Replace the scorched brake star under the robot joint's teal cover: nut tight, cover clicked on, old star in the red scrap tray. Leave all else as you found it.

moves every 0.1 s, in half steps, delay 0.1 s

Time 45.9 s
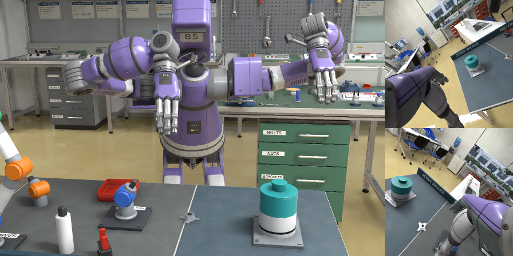C517 R485574519500600500504500400096t515488623i521606624m504606625r487607622e414549563 L590563555500600500496500600096t515512623i521394624m504394625r487393622e624552634

hold
B501502498
B503507494
B506514489
B509521483
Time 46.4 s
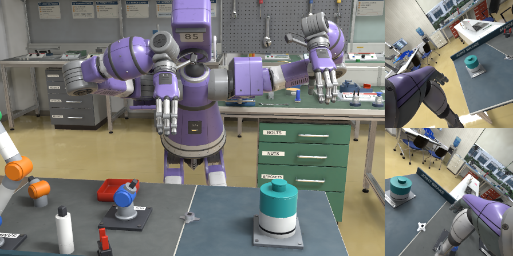C517 R485574519500600500503500400096t515488623i521606624m504606625r487607622e414549563 L591563553500600500497500600096t515512623i521394624m504394625r487393622e625552633

B511527478
B513531475
B514533474
B514533473
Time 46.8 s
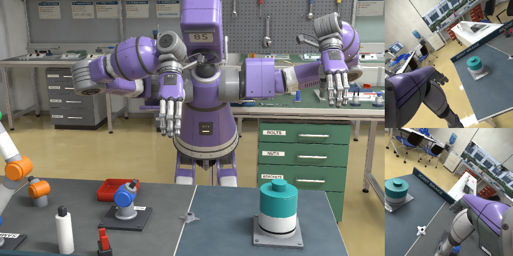C517 R488574515500600500496500400096t515488623i521606624m504606625r487607622e420549564 L596563542500600500503500600096t515512623i521394624m504394625r487393622e635552621

B514532474
B513529476
B511525480
B508519484
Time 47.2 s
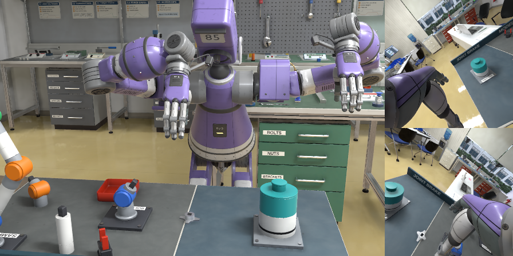C517 R492574511500600500489500401096t515488623i521606624m504606625r487607622e427549565 L602563529500600500511500599096t515512623i521394624m504394625r487393622e646552604

B505513489
hold
hold
hold
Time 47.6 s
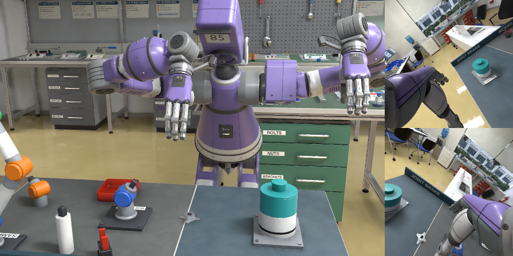C517 R493574509500600500486500401096t515488623i521606624m504606625r487607622e431549565 L603563525500600500514500599096t515512623i521394624m504394625r487393622e651552597

hold
hold
hold
Ri499500500m500496500
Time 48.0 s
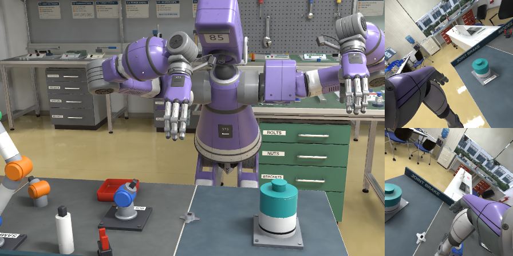C517 R492574509500600500486500401096t515488623i521606624m504606625r487607622e430549565 L603563525500600500514500599096t515512623i521394624m504394625r487393622e650552597

Ri497500500m500476497r500484501
Ri496500500m501449480r500456492
Ri495500500m502444456r502437465
Rm502464456r503451448
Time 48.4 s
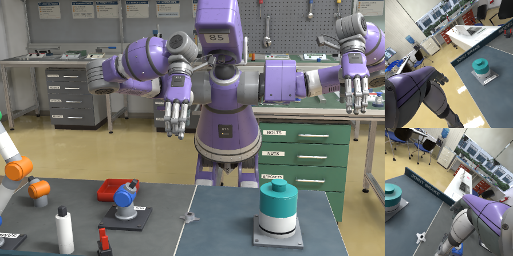C517 R492574509500600500486500401084t515488623i518605624m505568615r487576619e431549565 L603563525500600500514500599096t515512623i521394624m504394625r487393622e650552597

Rm501486472r503477456
Rr501496478
Rm500499495r500499493
Rr500501496
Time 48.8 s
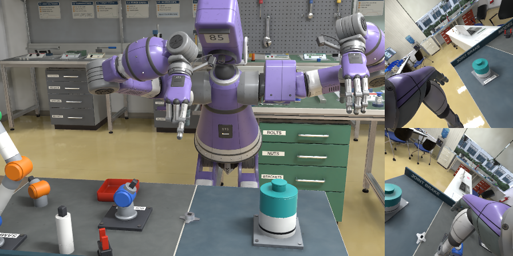C517 R492574509500600500486500401072t515488623i515605624m506543578r490540570e431549565 L603563525500600500514500599096t515512623i521394624m504394625r487393622e650552597

Rr500501497
Li501500500r500513502
Li502500500m501500500r501546492
Lm502500500r502562468
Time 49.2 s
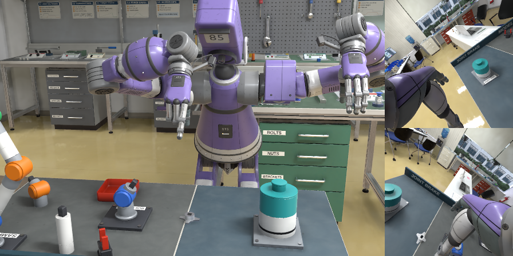C517 R492574509500600500486500401072t515488623i515605624m506544575r490540566e431549565 L603563525500600500514500599096t515512623i522394624m504394625r488400623e650552597

Li502500500m502500500r502551450
Lr502523456
hold
Lr501502492
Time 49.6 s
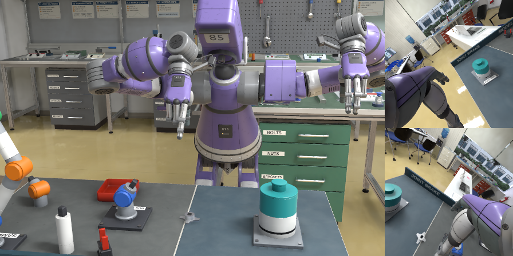C517 R492574509500600500486500401072t515488623i515605624m506544575r490540566e431549565 L603563525500600500514500599096t515512623i524395624m506394625r490460573e650552597

Lr500500495
Lr500499496
hold
hold
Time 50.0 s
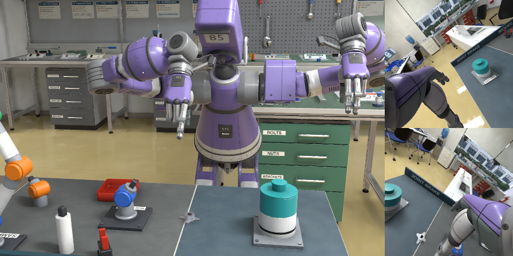C517 R492574509500600500486500401072t515488623i515605624m506544575r490540566e431549565 L603563525500600500514500599096t515512623i524395624m506394625r490460566e650552597

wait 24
L504502498500500503500
L509506492500498506500
L515512486501498508500e504524495
L518518482500498513500e505538494
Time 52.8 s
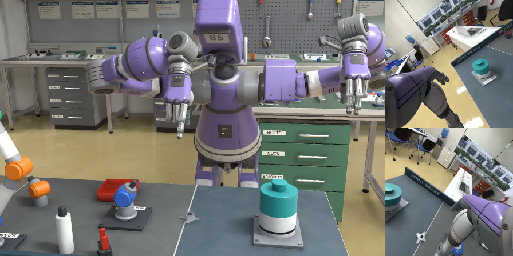C517 R492574509500600500486500401072t515488623i515605624m506544575r490540566e431549565 L603564525498600500513500599096t515512623i524395624m506394625r490460566e651554597

L519524474500500516500e505552485
L513530466500502518500e500558476
L504538459500504518500e497566463
L490542450501508517500e489568451
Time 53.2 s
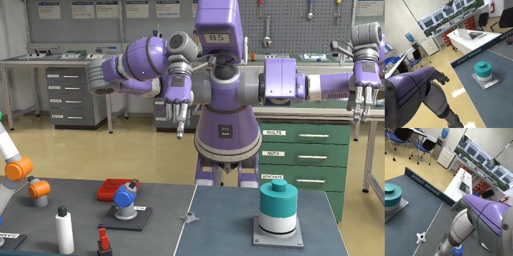C517 R492574509500600500486500401072t515488623i515605624m506544575r490540566e431549565 L607568519487599500513502599096t515512623i524395624m506394625r490460566e651564594

L471542444503512515500e480562438
L453540438502516513500e470552427
L434534436501520508500e460544418
L416526436499524504500e452530414
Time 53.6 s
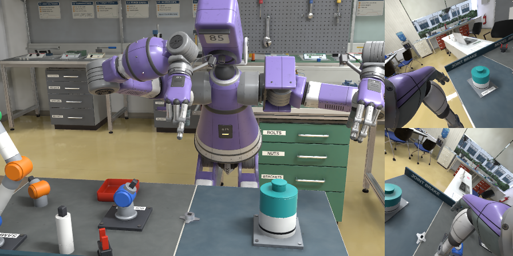C517 R492574509500600500486500401072t515488623i515605624m506544575r490540566e431549565 L602576509476597503520502598096t515512623i524395624m506394625r490460566e647577581

L402516440498526499500e446514415
L394506446495528493500e439498414
L388498452492528488500e437486420
L395490463492526485500e438470428
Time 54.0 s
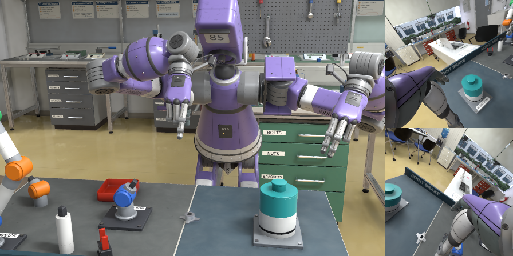C517 R492574509500600500486500401072t515488623i515605624m506544575r490540566e431549565 L580581495476597508540502591096t515512623i524395624m506394625r490460566e635581561

L406486472492522482500e441464439
L416484478490520481500e445464450
L429484484489516482500e453466463
L444486489490512487500e462470473
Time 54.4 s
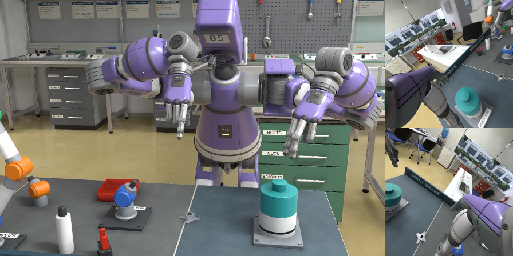C517 R492574509500600500486500401072t515488623i515605624m506544575r490540566e431549565 L560579488491599505556501583096t515512623i524395624m506394625r490460566e622574547

L461490493493508489500e473476482
L480494496495504493500
L491496498497502497500
hold
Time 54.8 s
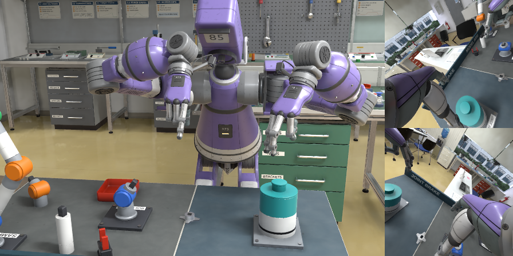C517 R492574509500600500486500401072t515488623i515605624m506544575r490540566e431549565 L551576485500600500562500579096t515512623i524395624m506394625r490460566e615568543

hold
hold
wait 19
L500502500i500502501
L500512500t500494501i500509501m500506500
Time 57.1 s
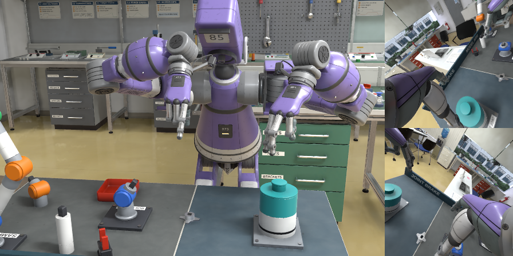C517 R492574509500600500486500401072t515488623i515605624m506544575r490540566e431549565 L551576485500600500562500579096t515512623i524395624m506394625r490460566e615568543

L500526500t500489501i500514501m500512500
L502546501t500489501i500512500m500512500
L502560501t500488500i500510499m500512500
L500560500t500487500i500504500m500512500
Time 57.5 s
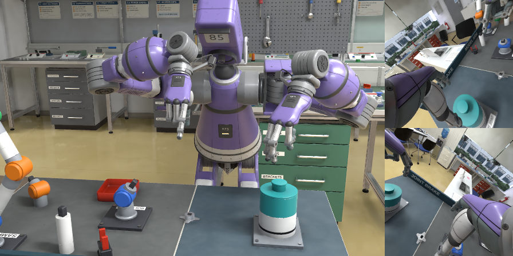C517 R492574509500600500486500401072t515488623i515605624m506544575r490540566e431549565 L551583486500600500562500579079t515501624i524409625m506405625r490460566e617571544

L500550500t500494500i500505500m500505500
L500540500t500494500i500504500m500505500
L500528500t500495500
L500514500t501483499i499508500m500508499r500500498
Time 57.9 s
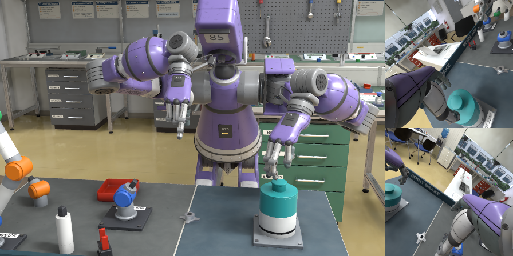C517 R492574509500600500486500401072t515488623i515605624m506544575r490540566e431549565 L551593486500600500562500579062t515492624i524415625m506414625r490460566e619577546

L500504500t500497500i500503500m500502500r500500499
Lt500503500i500499500r500500501
Lr500500501
hold
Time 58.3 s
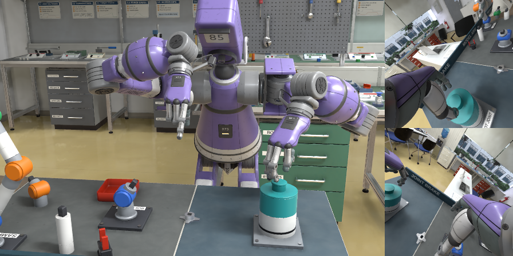C517 R492574509500600500486500401072t515488623i515605624m506544575r490540566e431549565 L551595486500600500562500579054t515487624i524418625m506417625r490460566e619578546

hold
L500512500
L500530503t500498500i500501500m500501500
L500540503t500494500i500505500m500505500
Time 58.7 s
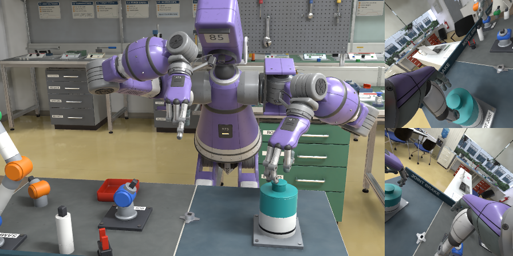C517 R492574509500600500486500401072t515488623i515605624m506544575r490540566e431549565 L551596486500600500562500579058t515490624i524416625m506417625r490460566e619579546

L499536502e509510508
L500524500i500505500m500505500
L501514498t500495500
L500508500t501483497i499508499m500508498r500500498
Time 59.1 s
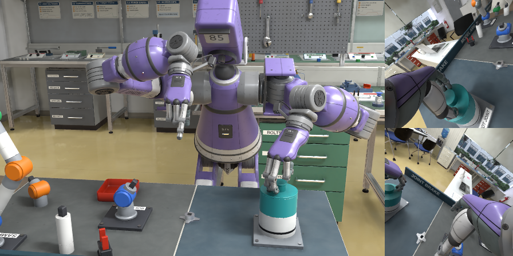C517 R492574509500600500486500401072t515488623i515605624m506544575r490540566e431549565 L551603486500600500562500579047t515484624i524422625m506422625r490460566e621581548

Lt500496500i500502500m500502500r500501500
Lt500491499i500505500m500504499r500500498
Lt499508501i501497501m500496501r500500501
Lt499509501i501496501
Lt499505501i500501501m500502501
